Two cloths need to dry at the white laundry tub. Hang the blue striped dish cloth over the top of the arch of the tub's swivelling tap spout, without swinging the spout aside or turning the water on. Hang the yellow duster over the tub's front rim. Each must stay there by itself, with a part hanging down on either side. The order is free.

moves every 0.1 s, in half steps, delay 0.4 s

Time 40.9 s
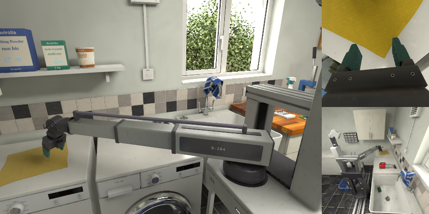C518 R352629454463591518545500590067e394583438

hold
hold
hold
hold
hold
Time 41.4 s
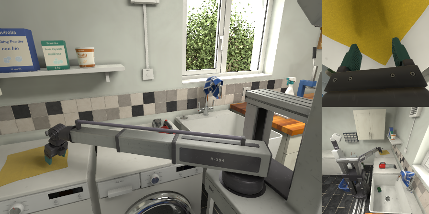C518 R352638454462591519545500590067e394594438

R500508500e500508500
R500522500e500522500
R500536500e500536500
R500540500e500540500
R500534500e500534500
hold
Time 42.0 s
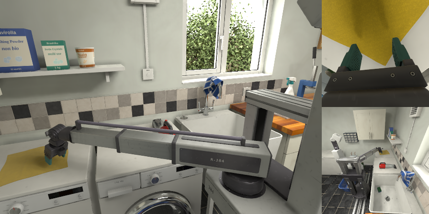C518 R352639454462591519545500590067e394595438

hold
R498502502500500500497
R500500502500500500509
hold
hold
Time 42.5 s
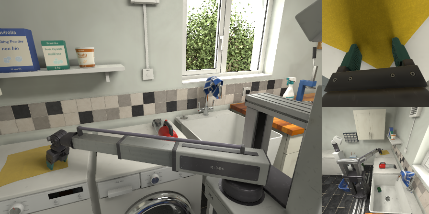C518 R352646453462591519545500590067e394603438

R498502500
hold
hold
hold
hold
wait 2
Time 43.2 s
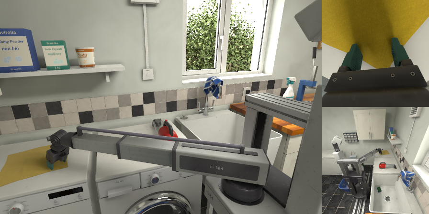C518 R352646454462591519545500590064e394602438

hold
R500502500500500500490
R500502500500500500490
R498502502500500500490
R498502502500500500490
R498502500500500500490
R500500500500500500490
R500500500500500500490
R500500502500500500490
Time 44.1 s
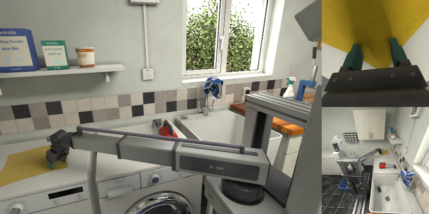C518 R352646454462591519545500590056e394602438

R498502502500500500490
R498502500500500500490
R498502500500500500490
R500500500500500500490
R500500502500500500490
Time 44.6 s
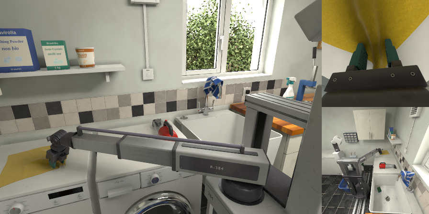C518 R352646454462591519545500590036e394602438

R498502502500500500491
R498502502500500500492
hold
hold
hold
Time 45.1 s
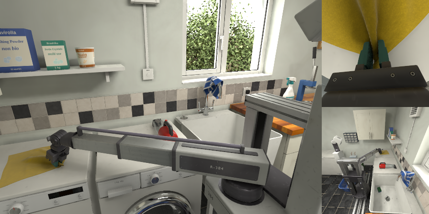C518 R352646454462591519545500590015e394602438

hold
hold
hold
hold
hold
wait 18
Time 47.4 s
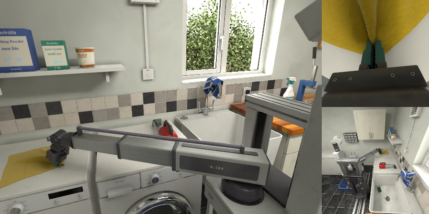C518 R352646454462591518545500590005e394602438

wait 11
R500500500
R500494500
R500486500502500500495e500486500
R500478502e500478500
R500472500500500500500e500472500
R498464500e498464502
R500458500e500458500
R500452500e502456498
R500446500e504456499
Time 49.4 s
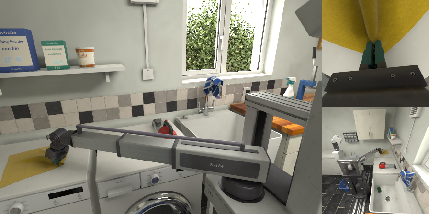C518 R352643454462590519545500590003e395600438

R500442500e504454497
R500442500e504454499
R500444500e502456498
R500444500e502454500
R500444500e502456500
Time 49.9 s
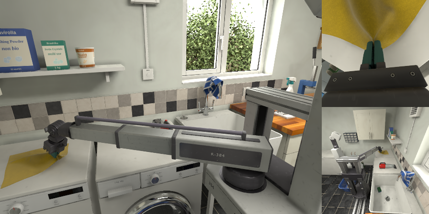C518 R352632454461590519545500590002e395589438

R500446500e500454500
R500442500e502454498
R500442500e502454498
R500446500e500454500
R500446500e500456500
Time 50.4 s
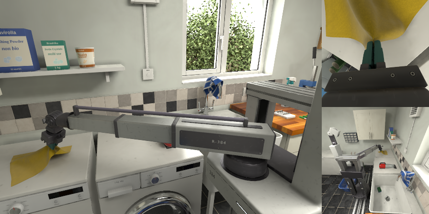C518 R352619454461590519545500590002e395577438

R500444500e502454500
R500444500e502454500
R500442500e502454500
R500442500e502454500
R500442500e502454500
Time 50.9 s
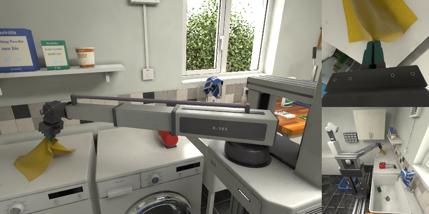C518 R352607454461590519545500590002e395564438

R500446500e500456500
R500446500e500454500
R500446500e500454500
R500442500e502454498
R500442500e502454500
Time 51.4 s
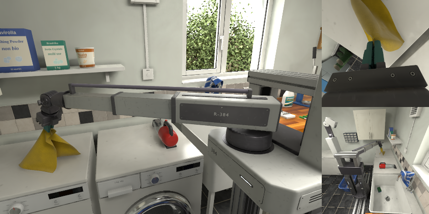C518 R352594454461590520545500590002e395551438

R500446500e500456500
R500444500e500456500
R500444500e502454500
R500446500e500454500
R500444500e500454500
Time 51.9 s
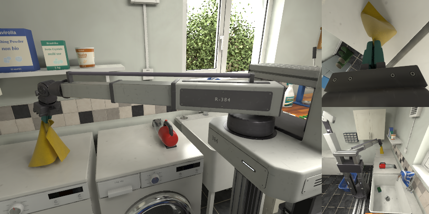C518 R352582454461590519545500590002e395539438

R500442500e502454500
R500444500e502456500
R500444500e500456500
R500448500e500454500
R500454500e496456501
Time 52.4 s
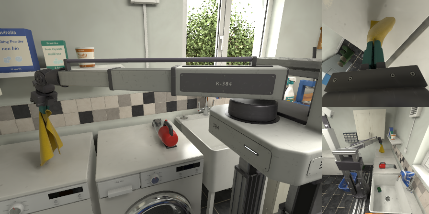C518 R352569454461590519545500590002e395526438

R500464500e496462501
R500474500e498474502
R500484500e500484500
hold
hold
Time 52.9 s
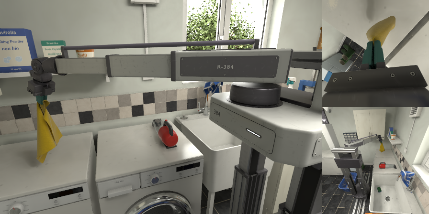C518 R352557454462590519545500590002e395514438

hold
hold
hold
hold
hold
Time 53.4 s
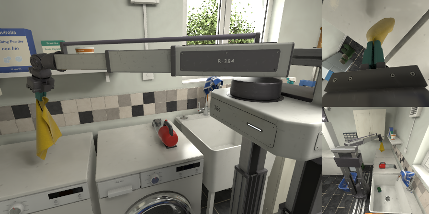C518 R352554454462591519545500590002e394510438

hold
hold
hold
hold
hold
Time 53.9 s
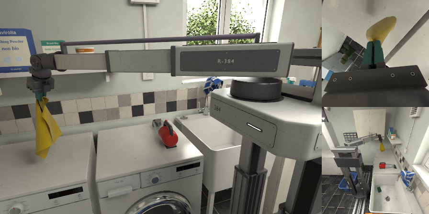C518 R352554454462591519545500590002e394510438

hold
R524500499
R551500498498502500500
R579498498498504502500
R593498496498504502500
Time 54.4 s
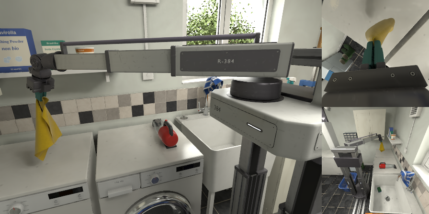C518 R352554454462591519545500590002e394510438

R603500495496504501500
R607500496496504499500
R609500496496506499500
R609500496496506499500
R609502496498506502500
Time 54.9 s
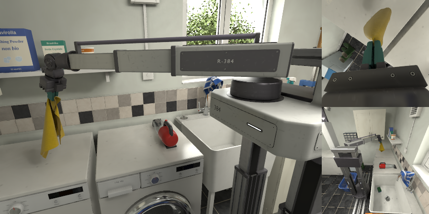C518 R369554453461590518547502588002e409510437

R609502496498506502500
R609500496496506501500
R607500496496508499500
R599500497498508500500
R587500497498506500500
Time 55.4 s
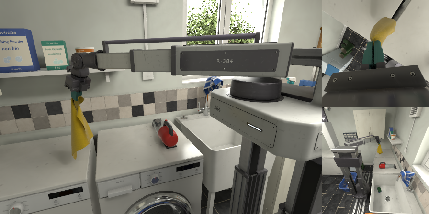C518 R398554452461590518551505586002e438510435

R569500499498504500500
R551500498498504500500
R526500499
hold
hold
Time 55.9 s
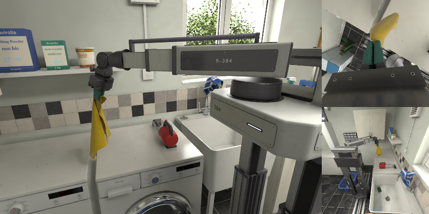C518 R424554451461591517556508583002e464510433

hold
R500500500
hold
hold
hold
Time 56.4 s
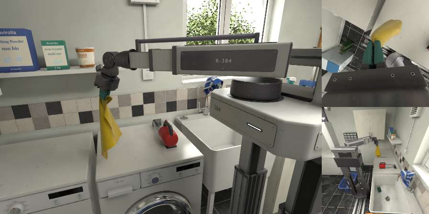C518 R429554451462591517557508582002e471510432

B499500500
B496500500
B492500500
B486500500
B481500500
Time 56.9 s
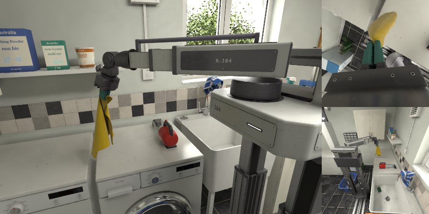C518 R429554451462591517557508582002e471510432

B475500500
B470500500
B465499500
B461499499
B456500499
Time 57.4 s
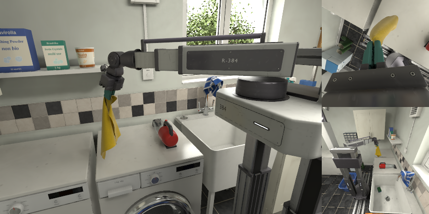C518 R436554453462591517557508582002e476510434

B451500500
B447500500
B444500500
B440499500
B437499500
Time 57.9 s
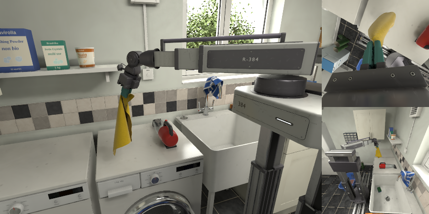C518 R456554460462591517557508582002e495510440

B435500499
B432500499
B430499500
B428499500
B426500499
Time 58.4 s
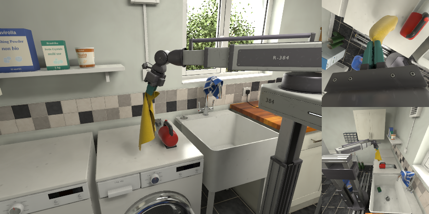C518 R487554470462591517557508582002e525510450

B425499499
B426499500
B427500500
B427499500
B427499499
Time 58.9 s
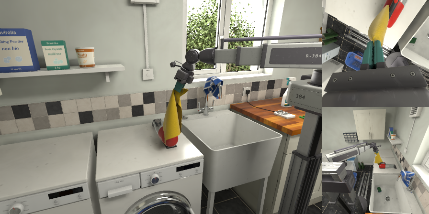C518 R524554482462591518557508582002e562510462

B428499499
B430499500
B432499500
B435499500
B437500499
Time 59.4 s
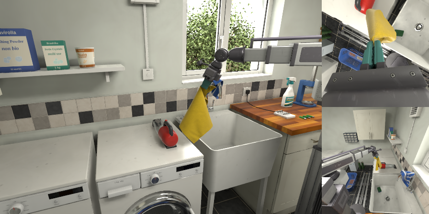C518 R563554495462591518557508581002e600510475

B440499499
B444499500
B447500500
B451499500
B456499500
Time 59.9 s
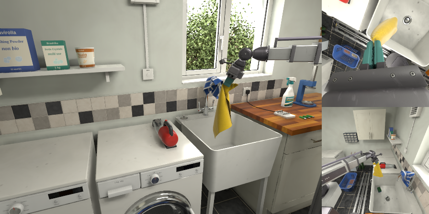C518 R597554506462591518557509581002e635510486

B460500500
B464500500
B470499500
B475499499
B480500499
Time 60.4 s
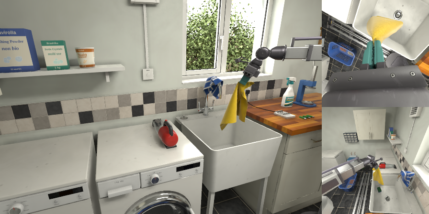C518 R623554514462591518557508581002e662510495

B486500500
B492500500
hold
hold
hold
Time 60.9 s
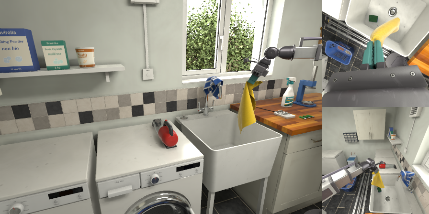C518 R636554519462591518558509581002e677510500

hold
hold
hold
hold
hold
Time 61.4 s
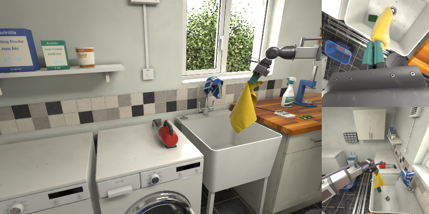C518 R637554519462591518558508581002e679510500

hold
R500502500
R500510500e500510500
R500518500e500518500
R500528500e500528500
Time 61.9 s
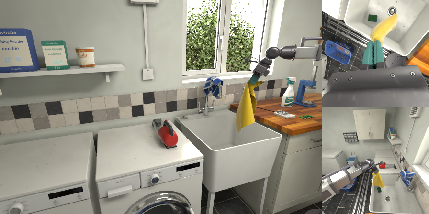C518 R637554519462591518558508581002e679510500

R500536500e500536500
R500544500e498542500
R500552500e498544502
R500558500e494546503
R500558500e496546501
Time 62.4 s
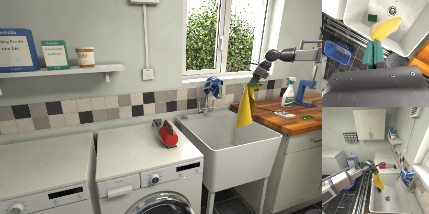C518 R637559519462591518558508581002e679513500

R500556500e498546502
R500558500e498544500
R500556500e498544500
R500554500e500544500
R500556500e500546500
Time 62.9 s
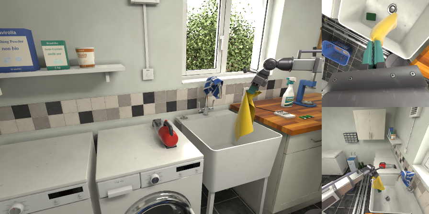C518 R637571519463591517558508581002e678525501

R500556500e500546500
R500556500e500546500
R500556500e500546500
R500556500e500546500
R500556500e500546500
